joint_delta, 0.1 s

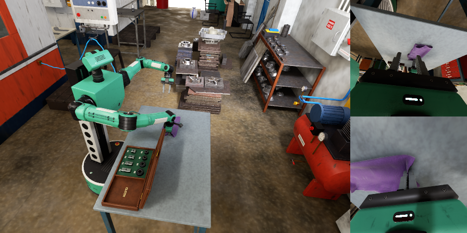R joints 99 5 -116 82 -71 59 -123, 589 83 794, -3 15 -99, 21 -96 -16, 3. L joints 108 101 -99 121 121 -78 124, 403 422 952, 15 -57 -81, 97 26 -1, 41. Torso joints 527. Base. Camera 1045 -1007 1899, -28 74 -62, 92 38 4

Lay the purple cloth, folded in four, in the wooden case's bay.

R509507506509501502502501 L500500500501500500500500 B500500500
